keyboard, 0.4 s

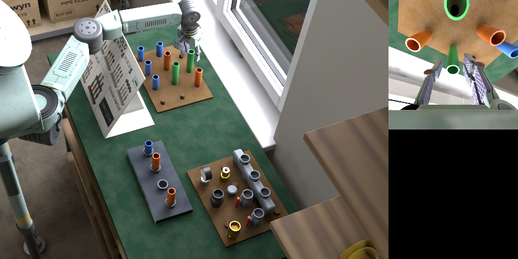R 119 1585 1581, 10 98 14, -79 0 61, 46. Base. Camera 2431, 7 79 61, 100 -8 0

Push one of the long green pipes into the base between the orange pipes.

> s1 x40
